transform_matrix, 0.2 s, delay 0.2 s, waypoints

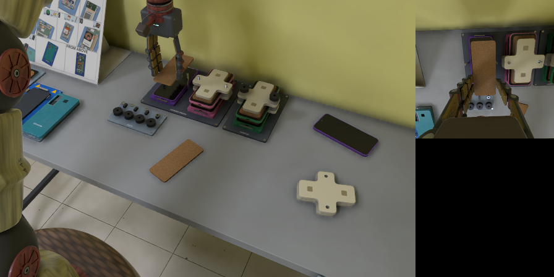R 668 242 101, -1 -1 -100, 14 -99 0, 57. Base. Camera 23 -338 744, 56 39 -73, 56 -83 -2
matrix: 0.989 0.145 -0.012 0.668 0.145 -0.989 -0.006 0.242 -0.012 0.005 -1.000 0.101; gripper: 0.057
base: 0.000 0.000 0.000

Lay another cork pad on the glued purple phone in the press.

matrix: 0.990 0.143 -0.003 0.681 0.143 -0.990 -0.001 0.251 -0.003 0.000 -1.000 0.094; gripper: 0.054
base: 0.001 0.000 0.000
